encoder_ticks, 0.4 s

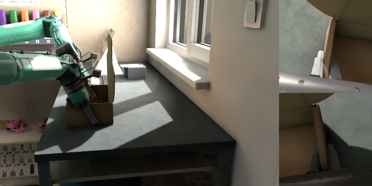R joints 98 48 -105 110 66 -71 67, 634 -230 24, 44 -4 -90, 0 -100 4, 11. L joints 101 18 -106 100 69 -74 87, 636 10 40, 48 1 -88, 0 -100 -1, 10. Torso joints 480. Base. Camera 635 -1148 394, 17 94 -29, 99 -17 1
3161,2591,858,3301,2804,1245,2814,11,3195,2257,845,3185,2830,1212,3036,10,480,0,0,2048

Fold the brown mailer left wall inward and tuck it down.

3148,2587,846,3304,2763,1256,2834,10,3174,2235,811,3167,2804,1217,3053,9,479,0,0,2048
